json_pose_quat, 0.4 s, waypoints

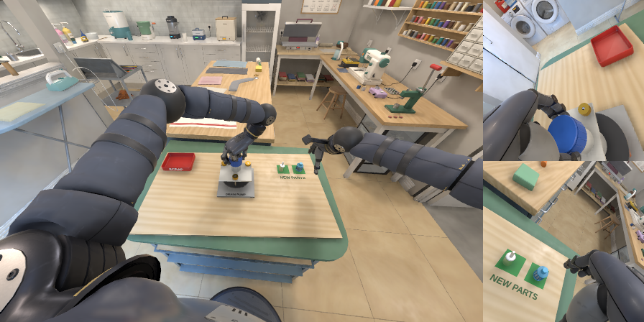R 671 -72 168, 0 0 -100, 97 24 0, 96, tips 15 -12 123, 21 106 124, 4 106 125, -13 107 122, -28 104 102. L 553 230 173, 0 0 -100, 62 -78 0, 47, tips 16 -16 124, 24 -77 125, 6 -78 125, -10 -43 56, -22 -42 51. Base. Head 22 46. Camera 125 31 647, 65 26 -72, 38 -93 0
{"right": {"position": [0.671, -0.072, 0.168], "rotation": [0.002, 0.615, 0.789, -0.001], "gripper": 0.096, "thumb": [0.015, -0.012, 0.123], "index": [0.021, 0.106, 0.124], "middle": [0.004, 0.106, 0.125], "ring": [-0.013, 0.107, 0.122], "little": [-0.028, 0.104, 0.102]}, "left": {"position": [0.553, 0.230, 0.173], "rotation": [0.000, 0.944, 0.329, 0.001], "gripper": 0.047, "thumb": [0.016, -0.016, 0.124], "index": [0.024, -0.077, 0.125], "middle": [0.006, -0.078, 0.125], "ring": [-0.010, -0.043, 0.056], "little": [-0.022, -0.042, 0.051]}, "base": [0.000, 0.000, 0.000], "head": [0.385, 0.799]}

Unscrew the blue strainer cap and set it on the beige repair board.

{"left": {"position": [0.549, 0.240, 0.200], "rotation": [0.001, 0.953, 0.304, 0.002], "gripper": 0.031, "thumb": [0.017, -0.038, 0.120], "index": [0.023, -0.065, 0.123], "middle": [0.006, -0.065, 0.122], "ring": [-0.011, -0.043, 0.056], "little": [-0.021, -0.042, 0.051]}}
